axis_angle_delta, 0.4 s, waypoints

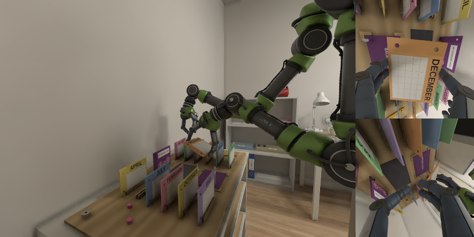R 592 -47 192, -40 50 -77, -88 5 48, 14, tips 0 -16 145, 12 15 147, -12 15 147. L 497 75 156, 40 2 -92, 91 -9 40, 99, tips 0 58 146, 12 -59 147, -12 -59 147. Base. Camera 242 731 357, 48 -87 -11, -88 -48 -3

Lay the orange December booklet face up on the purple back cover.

right position: -0.8 -1.1 -1.8; rotation: -0.77 -0.58 0.26 30.8; gripper: 1.5; thumb: 0.0 0.0 0.0; index: 0.0 -0.1 0.0; middle: 0.0 -0.1 0.0
left position: -5.0 1.4 -4.6; rotation: -0.11 0.97 0.21 23.9; gripper: 8.4; thumb: 0.0 -1.8 0.1; index: 0.0 1.5 0.1; middle: 0.0 1.5 0.1
